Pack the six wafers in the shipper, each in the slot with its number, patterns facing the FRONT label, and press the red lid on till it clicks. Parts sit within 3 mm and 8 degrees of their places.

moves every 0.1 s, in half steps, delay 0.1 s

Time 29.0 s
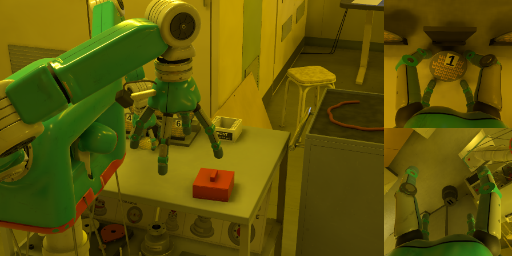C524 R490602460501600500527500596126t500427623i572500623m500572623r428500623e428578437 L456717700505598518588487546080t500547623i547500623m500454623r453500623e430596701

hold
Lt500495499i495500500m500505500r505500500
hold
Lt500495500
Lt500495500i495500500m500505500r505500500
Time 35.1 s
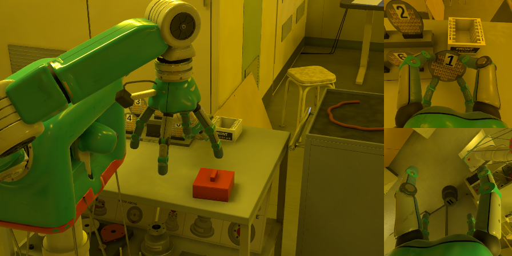C524 R490602460501600500527500596126t500427623i572500623m500572623r428500623e428578437 L505703693527561575580443517059t500535623i539500623m500463623r464500623e474616698

L544500507535500490500e561546465
L547504510534500489500
L545510514533500490500
L537516517528500492500
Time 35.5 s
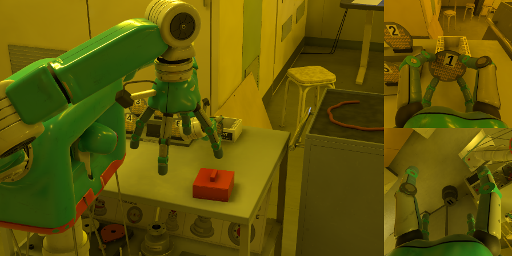C524 R490602460501600500527500596126t500427623i572500623m500572623r428500623e428578437 L515702695532536587575434500059t500535623i539500623m500463623r464500623e486625691

L523518517520502494500
L508516514513502496500e520520480
L500508508e513508487
hold
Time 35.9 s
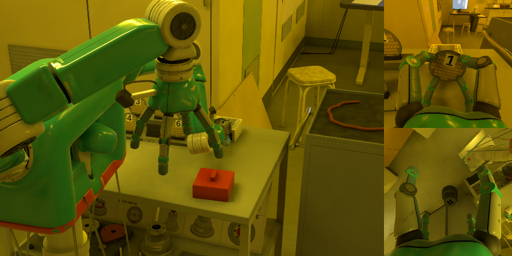C524 R490602460501600500527500596126t500427623i572500623m500572623r428500623e428578437 L521706698534520592571431488059t500535623i539500623m500463623r464500623e492633686

hold
hold
L503502506
L506508511
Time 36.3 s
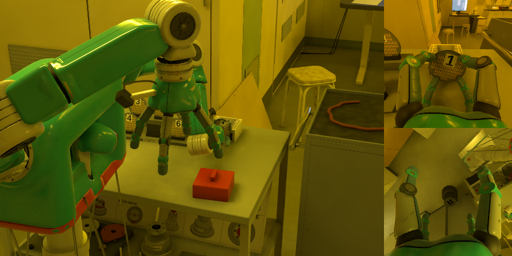C524 R490602460501600500527500596126t500427623i572500623m500572623r428500623e428578437 L521707699534519592571431488059t500535623i539500623m500463623r464500623e492633685

L507514516
L508518520
L506516517
L501512510m500508498
